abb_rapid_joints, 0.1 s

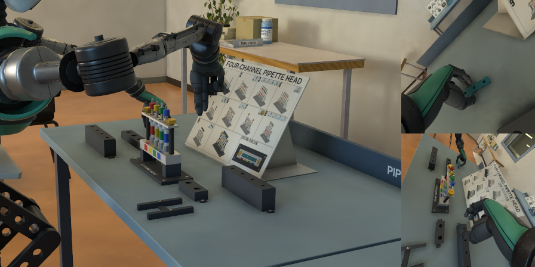R joints 124 71 -106 108 116 -62 -26, 483 -218 219, 0 1 -100, 51 86 1, 34, tips 15 22 125, 24 71 126, 6 71 125, -10 41 66, -21 39 60. L joints 106 60 -123 75 96 -29 8, 623 405 15, 0 0 -100, -99 12 0, 30, tips 15 -24 124, 24 -69 125, 6 -69 125, -10 -40 66, -21 -39 59. Torso joints 230. Base. Camera -206 -1621 548, 43 87 -24, 90 -44 0
T_ROB_R: MoveAbsJ [124.1,70.8,-105.8,108.0,116.4,-61.6,-26.3], vmax, fine, tool0;
T_ROB_R: g_MoveTo 33.7;
T_ROB_R: Set_thumb [15.1,22.4,124.5];
T_ROB_R: Set_index [24.0,71.1,125.6];
T_ROB_R: Set_middle [6.1,71.1,125.3];
T_ROB_R: Set_ring [-10.0,40.7,65.5];
T_ROB_R: Set_little [-21.1,39.1,59.6];
T_ROB_L: MoveAbsJ [106.2,60.2,-122.9,74.7,96.5,-29.4,7.6], vmax, fine, tool0;
T_ROB_L: g_MoveTo 30.3;
T_ROB_L: Set_thumb [14.8,-24.0,124.4];
T_ROB_L: Set_index [23.6,-69.2,125.3];
T_ROB_L: Set_middle [6.4,-69.4,125.1];
T_ROB_L: Set_ring [-9.8,-40.0,65.7];
T_ROB_L: Set_little [-21.4,-39.2,59.2];
Set_torso [230.4];
Set_base [0.0,0.0,0.0];

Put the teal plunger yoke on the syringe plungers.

T_ROB_R: MoveAbsJ [124.1,70.7,-105.8,107.9,116.4,-61.6,-26.2], vmax, fine, tool0;
T_ROB_R: g_MoveTo 34.0;
T_ROB_R: Set_thumb [15.3,22.3,124.2];
T_ROB_R: Set_index [24.0,70.7,124.9];
T_ROB_R: Set_middle [6.0,70.6,125.8];
T_ROB_R: Set_little [-21.6,38.8,59.7];
T_ROB_L: MoveAbsJ [106.0,60.3,-123.0,74.7,96.4,-29.1,7.5], vmax, fine, tool0;
T_ROB_L: g_MoveTo 26.6;
T_ROB_L: Set_thumb [14.8,-27.0,124.4];
T_ROB_L: Set_index [23.6,-66.2,125.3];
T_ROB_L: Set_middle [6.4,-67.4,125.1];
T_ROB_L: Set_little [-21.1,-39.2,59.3];
Set_base [0.0,-0.1,0.0];
